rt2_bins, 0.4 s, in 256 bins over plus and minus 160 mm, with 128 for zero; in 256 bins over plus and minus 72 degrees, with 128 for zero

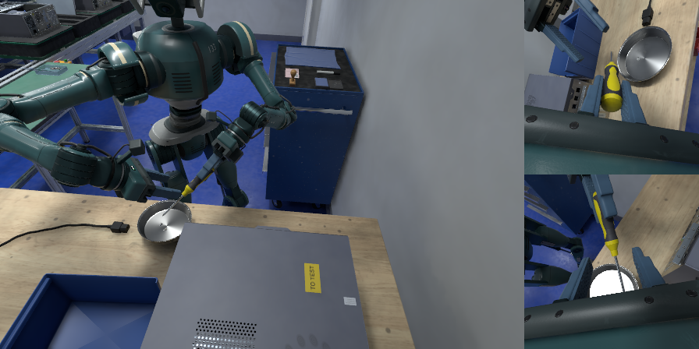R 428 -280 1093, 4 74 -67, 100 -6 0, 57. L 434 -187 1080, 4 -84 -54, -49 45 -75, 24. Camera 927 -429 1576, -54 50 -68, 65 76 4

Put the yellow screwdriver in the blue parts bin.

0 127 136 128 131 128 130 123 130 130 128 124 128 128 254
